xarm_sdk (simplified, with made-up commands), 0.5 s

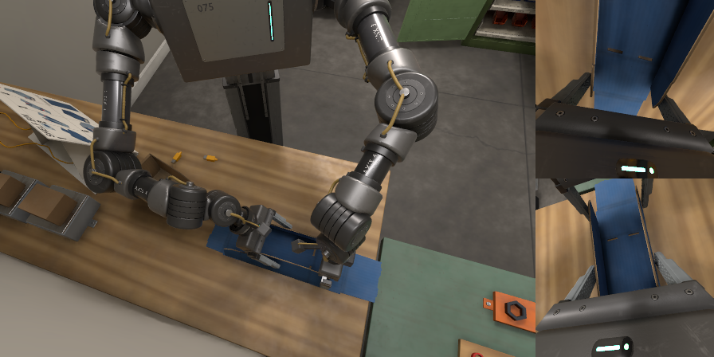R 565 28 67, 27 59 -76, 91 -42 -1, 99. L 622 149 44, 0 0 -100, -91 42 0, 110. Base. Camera 789 33 843, -48 -2 -88, 11 99 -8
right.set_servo_cartesian([564.7, 28.5, 67.1, -179.6, -40.6, 64.6])
right.set_gripper_position(762)
left.set_servo_cartesian([622.0, 148.9, 43.8, 179.8, 0.1, -115.1])
left.set_gripper_position(850)
base.move(0.0, 0.0, 0.0)

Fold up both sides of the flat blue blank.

right.set_servo_cartesian([564.6, 29.8, 69.4, -179.8, -37.9, 64.7])
right.set_gripper_position(850)
left.set_servo_cartesian([622.3, 149.9, 26.7, 179.9, 0.1, -115.1])
base.move(-0.1, 0.0, 0.0)
